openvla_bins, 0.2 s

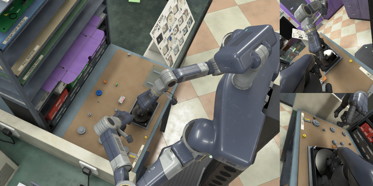R 31 91 1610, -5 49 87, -87 41 -28, 18, tips 17 24 107, 17 68 108, 6 45 64, -10 42 58, -22 42 52. L -65 162 1479, -3 49 87, -58 71 -41, 21, tips 17 -21 107, 17 -72 108, 6 -44 74, -10 -41 66, -22 -39 59. Base. Camera 2359, 3 -48 -88

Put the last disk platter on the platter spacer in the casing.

128 128 129 128 128 128 6 128 128 128 128 128 128 128 128 128 128 128 128 128 128 128 128 128 128 128 128 128 57 128 128 128 128 128 128 128 128 128 128 128 128 128 128 128 128 128 128
